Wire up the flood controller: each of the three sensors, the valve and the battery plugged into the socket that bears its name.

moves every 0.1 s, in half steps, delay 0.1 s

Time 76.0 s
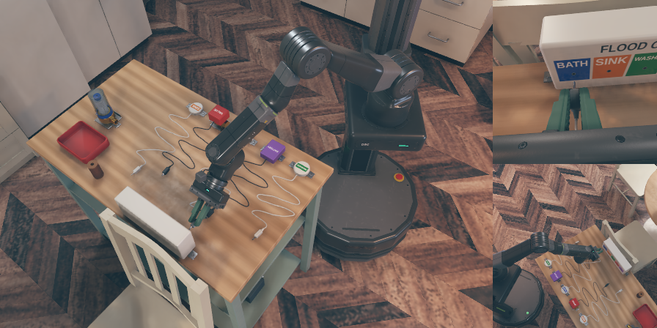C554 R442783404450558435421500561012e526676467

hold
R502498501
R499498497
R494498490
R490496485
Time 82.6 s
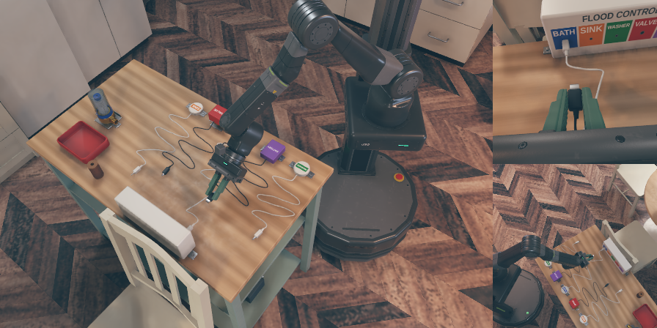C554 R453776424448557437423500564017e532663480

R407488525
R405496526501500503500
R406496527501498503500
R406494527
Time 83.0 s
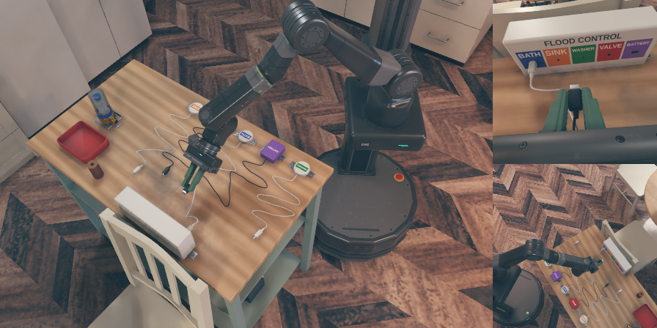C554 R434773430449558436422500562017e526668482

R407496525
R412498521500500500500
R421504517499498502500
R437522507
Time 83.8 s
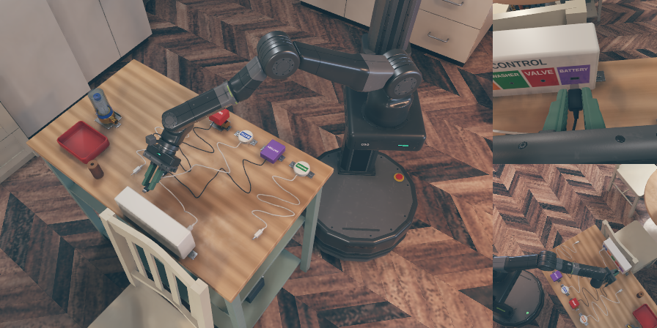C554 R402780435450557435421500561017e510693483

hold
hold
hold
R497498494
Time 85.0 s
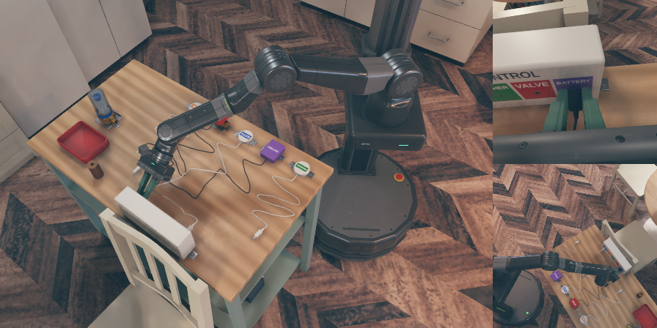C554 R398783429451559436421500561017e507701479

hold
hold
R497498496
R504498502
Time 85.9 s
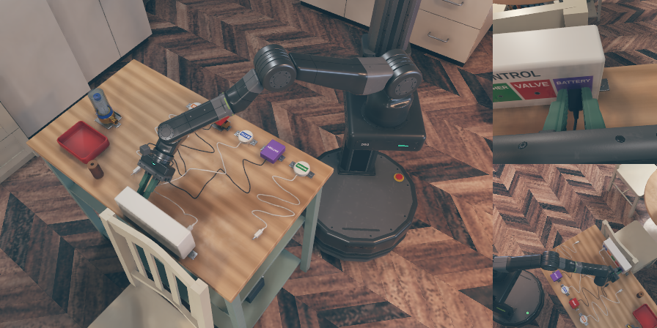C554 R398783429450558435421500561017e508699480

hold
hold
hold
hold
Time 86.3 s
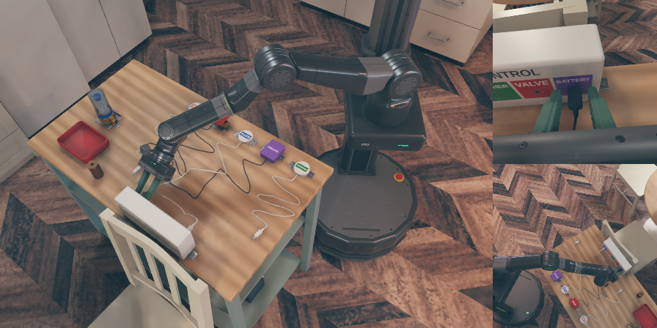C554 R398783430450558436421500561032e508699480

R509488509
R522470527
R535458550500498500500
R543458568500496500500
R545470581500494500500
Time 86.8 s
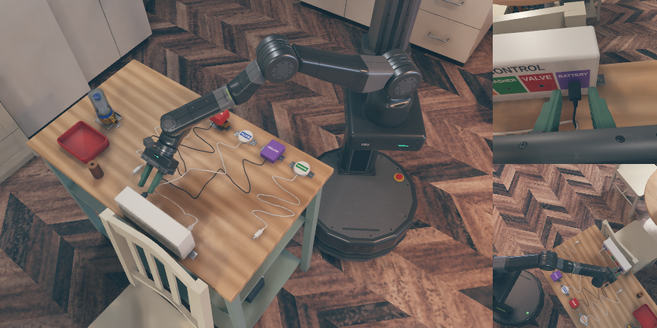C554 R402778435450558435421500561032e510691484

R543484589500490500500
R540498591500490500500
R535510591500490500500
R532518580
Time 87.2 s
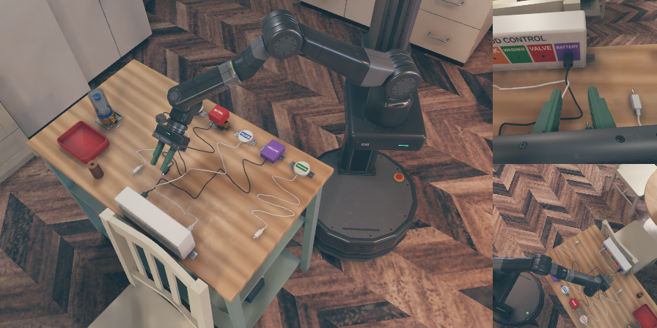C554 R411774453453557433418499557032e513681495

R527524564
R517520541
R507510517
R503502504
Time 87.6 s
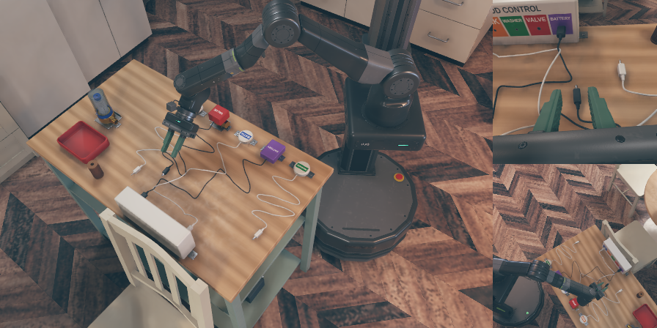C554 R416778467455557431416499554032e513681504

hold
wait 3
R502498496
hold
hold
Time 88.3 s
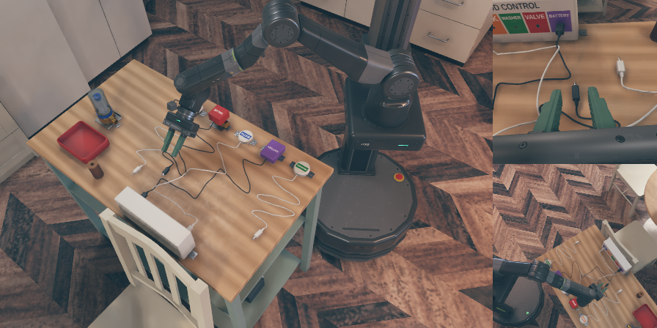C554 R417779468455557431416500554032e513681504

hold
R495518488500498500500
R487536477
R485548472
R486544475
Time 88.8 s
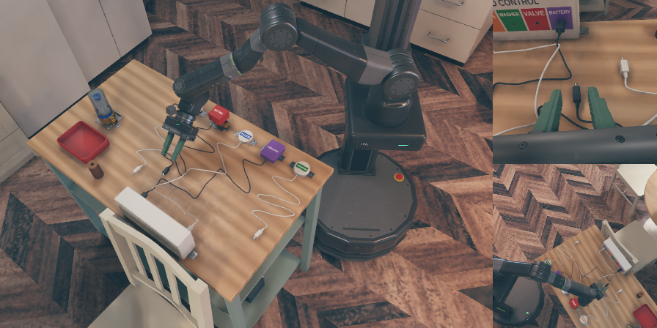C554 R415783465456558431415500553032e511685503

R487538477
R488532480500500500500
R495518488
hold
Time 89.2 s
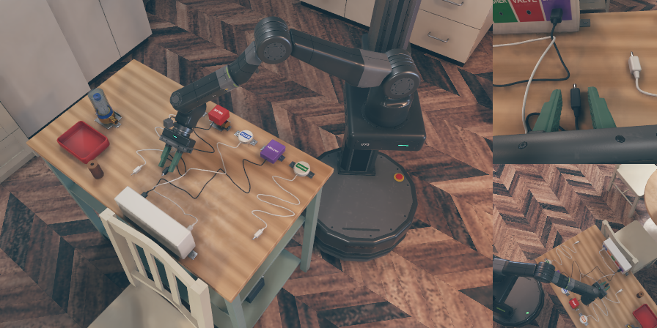C554 R412792460456558431415500553032e507693500

R502498501
hold
hold
hold
R503498499500500500468
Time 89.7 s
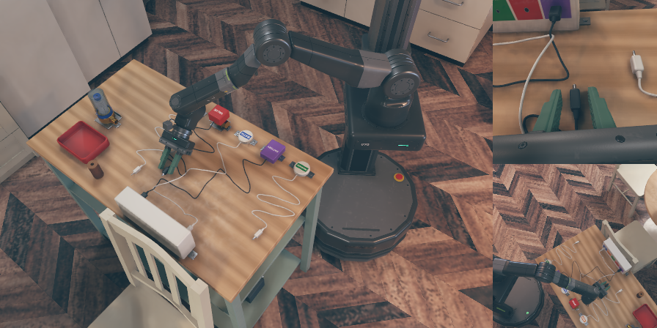C554 R411793460456558431416500553032e506694500

hold
hold
hold
hold
hold
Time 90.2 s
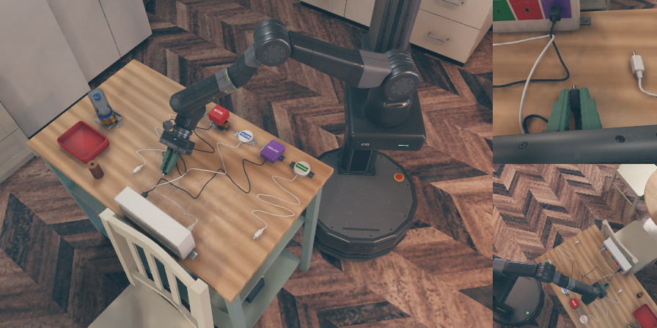C554 R412793460456558431415500553012e506693500

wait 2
R512478516
R520454531
R522424532500502500500
R516412513500504500500
R510426469500506500500
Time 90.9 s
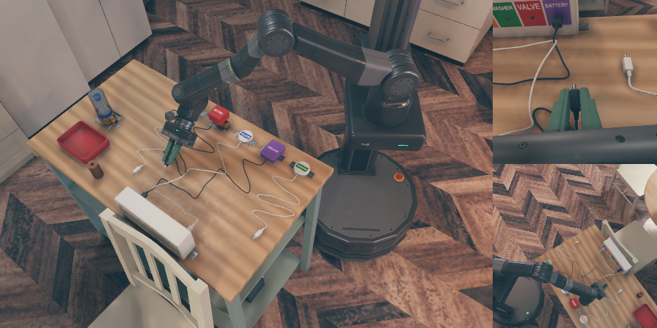C554 R414784465456557431416500554012e510685502

R505454423500506500500
R501478396500506500500
R498492393500506500500
R497498399500506500500
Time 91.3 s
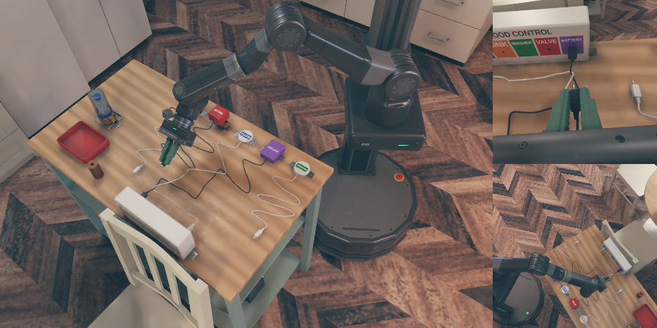C554 R415773452453558433418500558012e516678494

R497504408
R495520425499504502500
R490536442
R487544464
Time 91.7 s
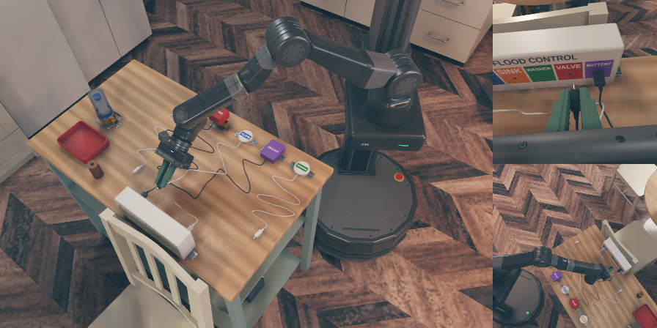C554 R414774432451558435420500560012e516681482

R489540478
R495524493
hold
hold
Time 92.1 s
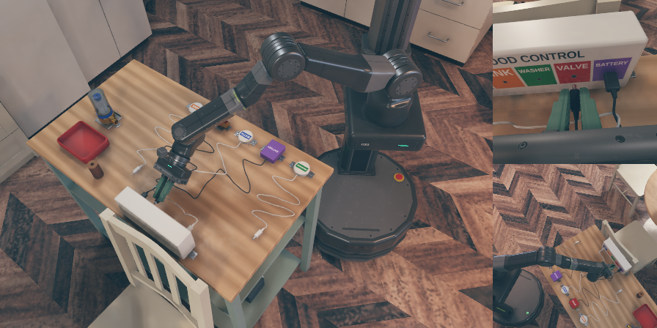C554 R412783426450557435421500561012e513689479

hold
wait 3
R504496502
hold
hold
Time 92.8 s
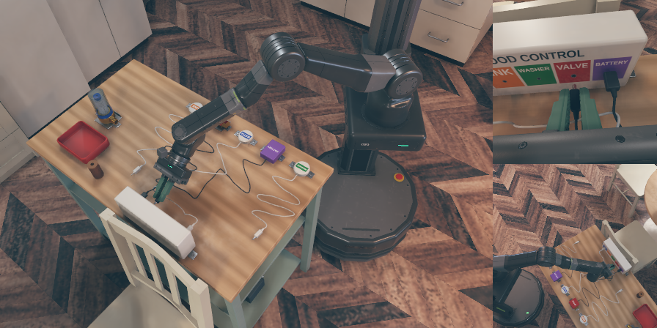C554 R412783426450557435421500561012e513689479

hold
R495498493
R489500483501500498500
R486500479
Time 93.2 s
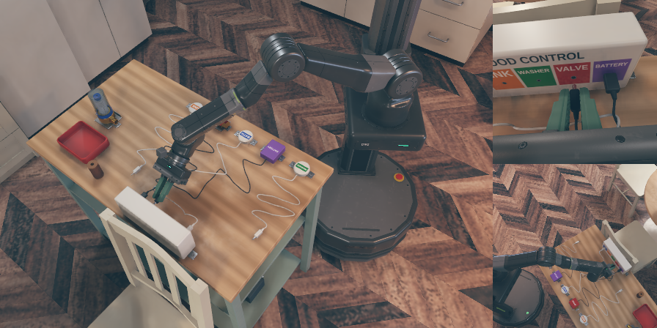C554 R411783425450557435421500561012e513689478

R486498479500502500500
R487498482
R485498481
R486498484
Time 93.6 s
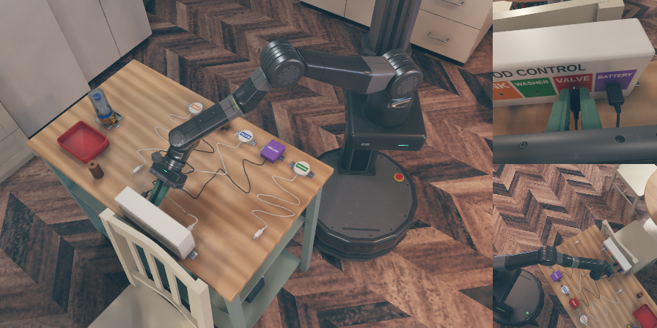C554 R408783422451559436421501561012e512692476

hold
hold
hold
R497498496
R503498504
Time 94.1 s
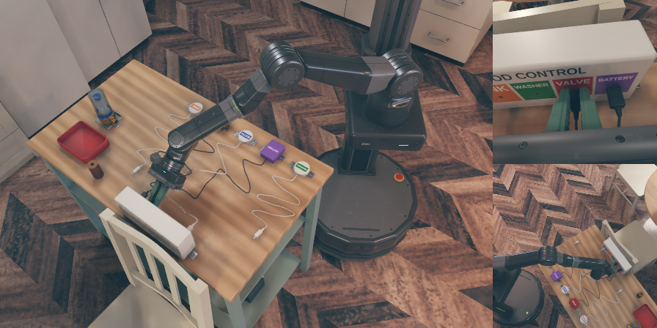C554 R408783421451559436421501561012e512693475

R504498505
hold
hold
R504498502500500500520
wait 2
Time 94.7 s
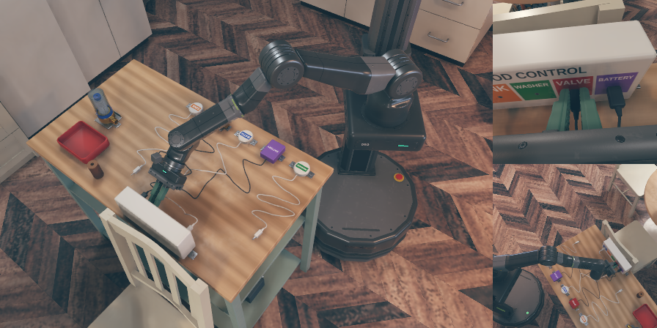C554 R408783421450558435421500561012e512693476

hold
hold
hold
R510488512
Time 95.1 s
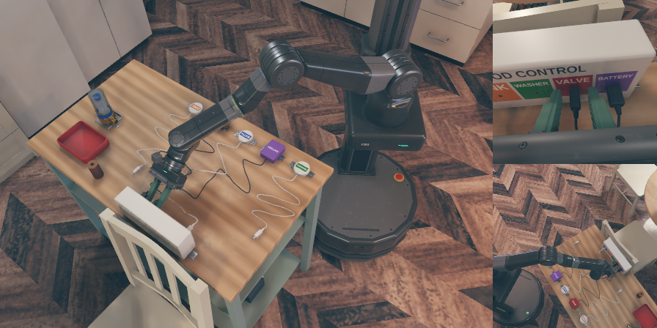C554 R408783422450558435421500561032e512692476

R522470527
R523456551
R513458573
R492470588499500502500
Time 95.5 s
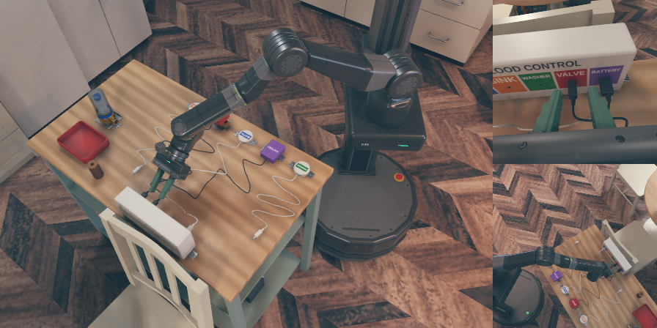C554 R412777429450558435421500562032e514686479

R468484590
R453496588496502503500
R449500588
R449504588497502501500
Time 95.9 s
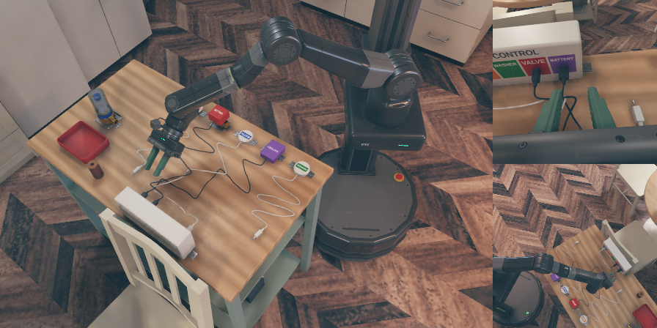C554 R404774449448556435422500562032e512685490

R450510586499502502500
R457518577499502502500
R466522559
R480518537
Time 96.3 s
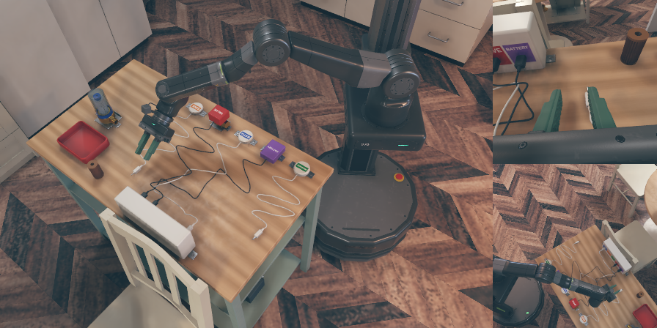C554 R394777466448555435422501563032e506694500

R492510516
hold
hold
hold
hold
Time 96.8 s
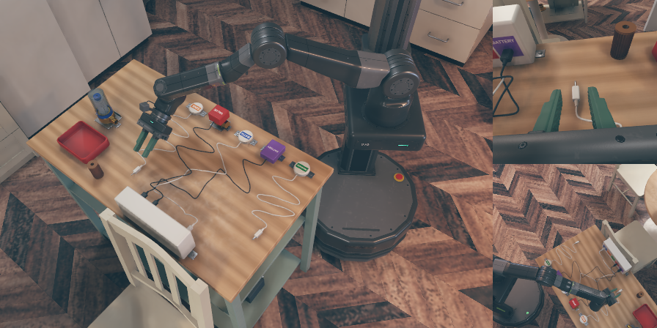C554 R392779469447555435422500563032e504699503

hold
R504498497
hold
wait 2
R492516489
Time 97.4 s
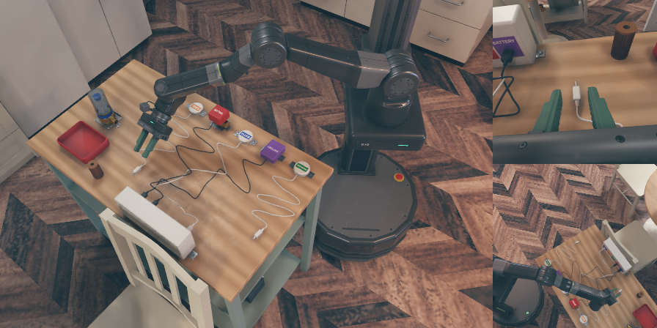C554 R392779469447555435422500563032e504698503

R484534478
R482546475
R482542475499500502500
R484538478
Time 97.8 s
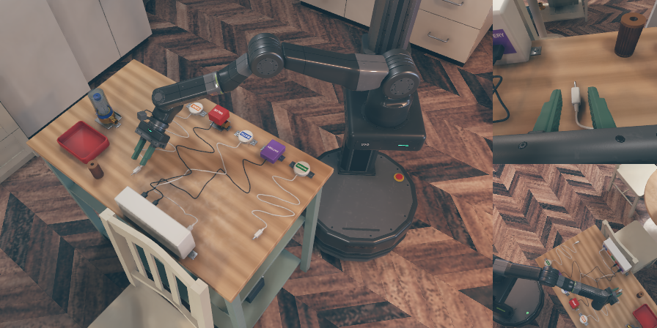C554 R388787465447555435422500563032e502706501

R487530482
R494516490
hold
hold
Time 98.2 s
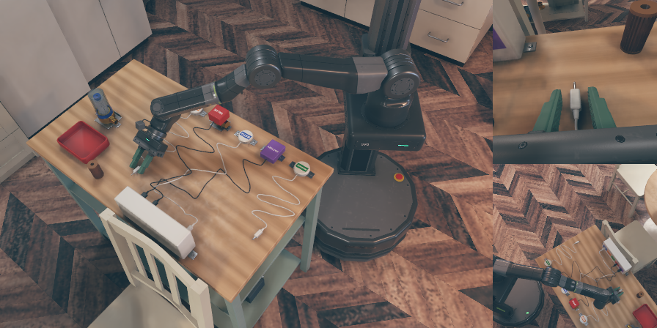C554 R386793462447554435422500563032e500715499

hold
hold
R502498501500500500468
hold
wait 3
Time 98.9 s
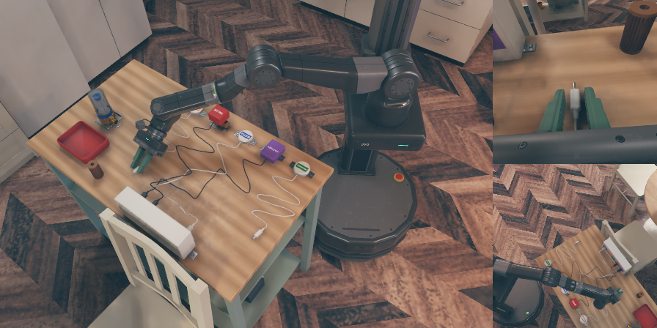C554 R386793462447554435422500563014e500714499

hold
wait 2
R512476490
R522452480
R535430469
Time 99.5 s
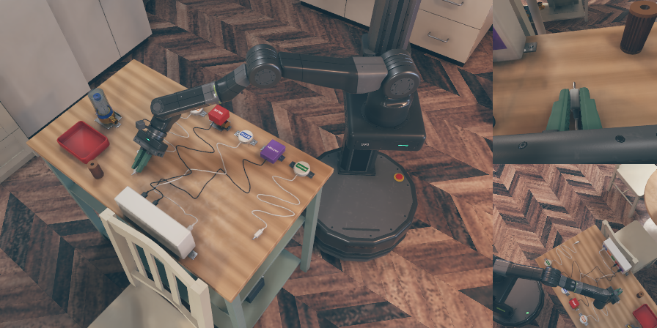C554 R386791461447554435422500563012e500712498

R545428458
R558438447
R568460436500498500500
R573478430
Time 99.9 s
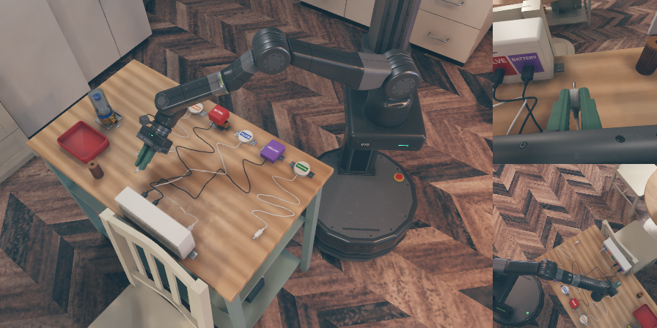C554 R395777453447554435423500563012e507694494

R576488429
R579492429
R579494429500498500500
R576494429
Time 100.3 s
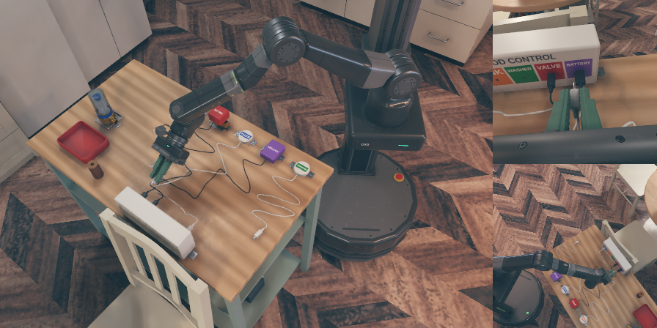C554 R411774437447554435422500563012e515681486

R576494429
R571496434
R562500438
R542518447500498500500
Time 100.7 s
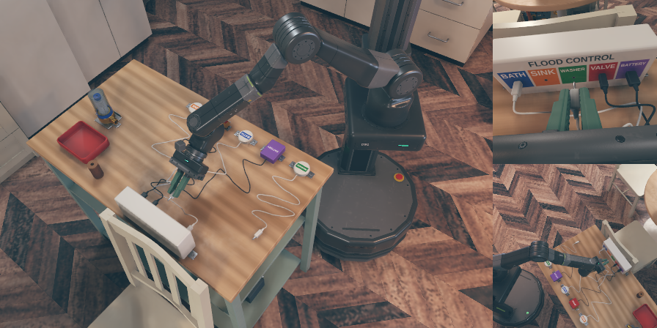C554 R427773422448554434422500562012e522674479

R522538455
R503546468
R494538481
R497522494
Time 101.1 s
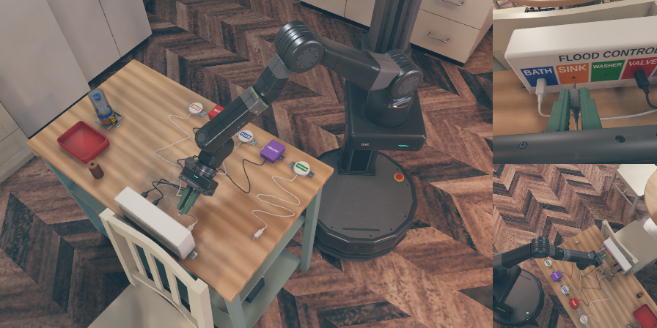C554 R433780412448554434421500562012e522677473

R500506500
hold
hold
hold
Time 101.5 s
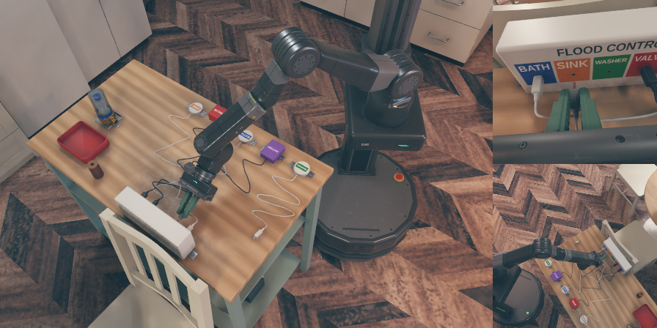C554 R432783411448554434421500562012e521680472

hold
hold
R501496503
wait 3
R498498495
R493498487
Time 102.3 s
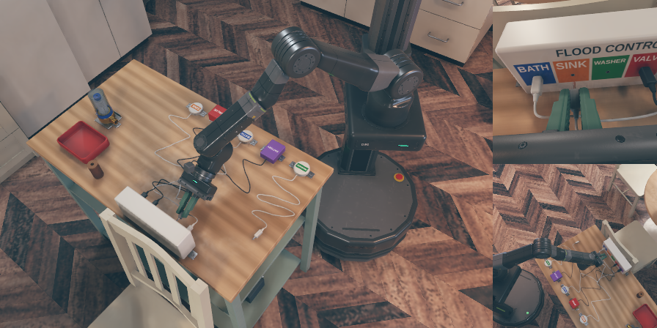C554 R432783411448554434421500562012e521680472

R491498484
R491498484
R491498484
R490498485
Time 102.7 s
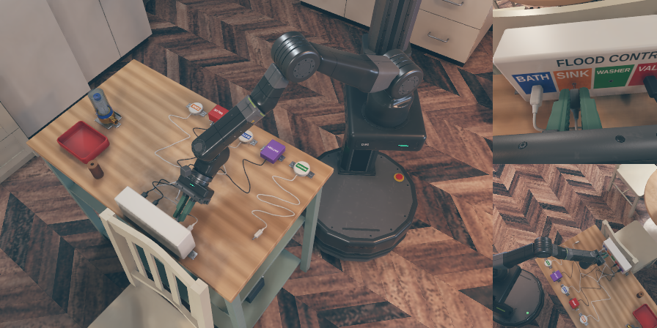C554 R429783408448554434421500562012e520681470

R488498484
R488498484
R491498486
R492498489
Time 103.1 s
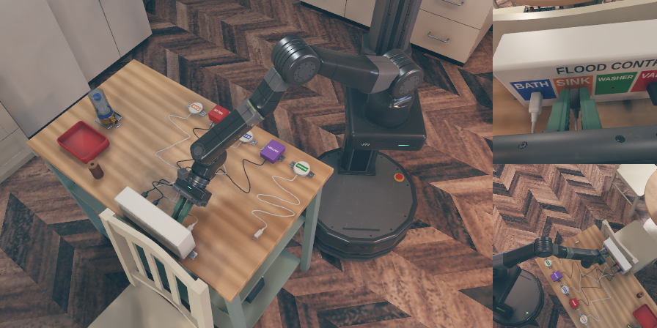C554 R428783406449555434421500561012e520683468

hold
hold
R497498496
R503498504
hold
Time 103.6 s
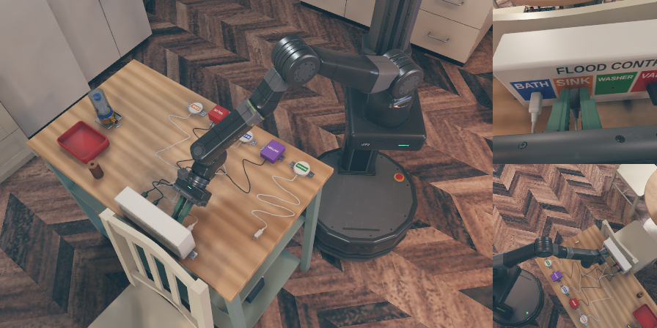C554 R428783406449555434421500561012e520683468

hold
R504498502
hold
R504498502500500500520
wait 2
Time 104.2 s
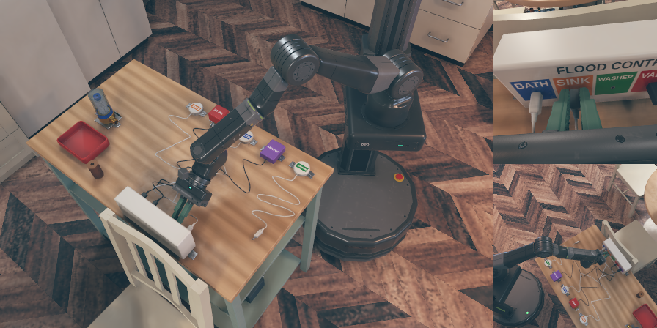C554 R428783406448554434421500561012e520683468

hold
hold
hold
R504494505
R517480523
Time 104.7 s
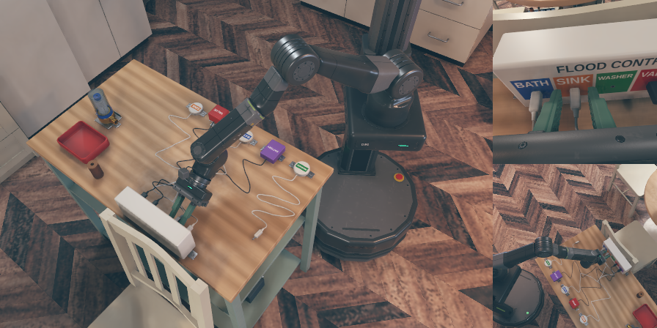C554 R428783406448554434421500562032e520683469

R536462539
R565456539
R591464525503502499500
R604480505504504497500
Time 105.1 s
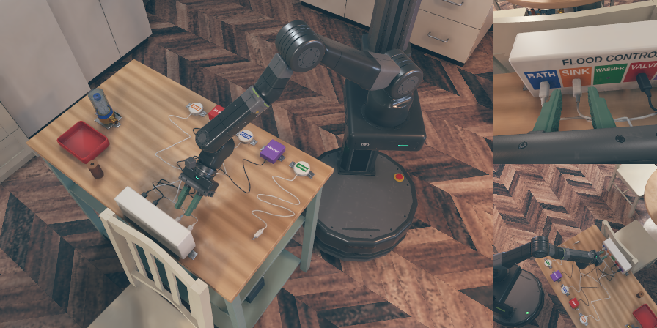C554 R436777412448554434421500562032e525673473

R610492488504504497500
R611500482505504496500
R607498482505504496500
R589498486502504496500
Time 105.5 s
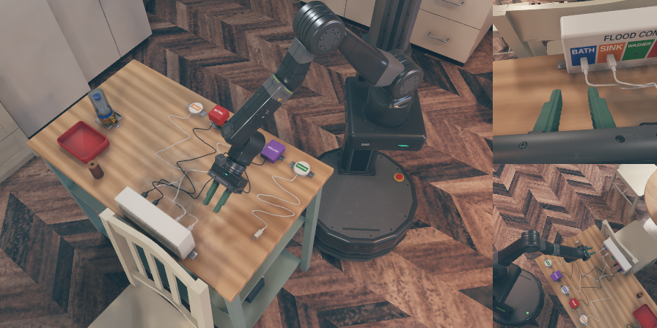C554 R458774411447557437423499564032e536662473

R569500489501504498500
R557500492
R555500491501500498500
R557502492501502498500
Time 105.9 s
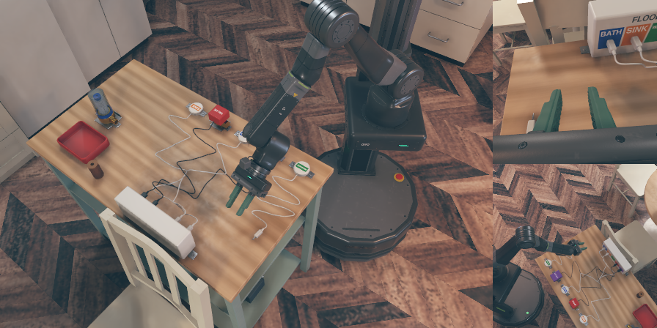C554 R474774409446559440426499567032e542657472

R557506492
R555508491
R555510491501500498500
R559516491
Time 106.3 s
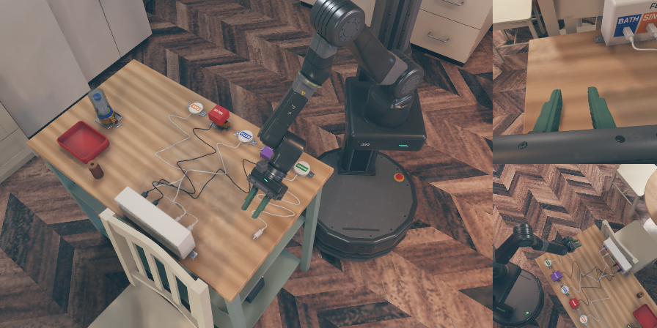C554 R486775406445560441426499568032e545655471

R557522492500500500500
R535516494
R513504498
hold
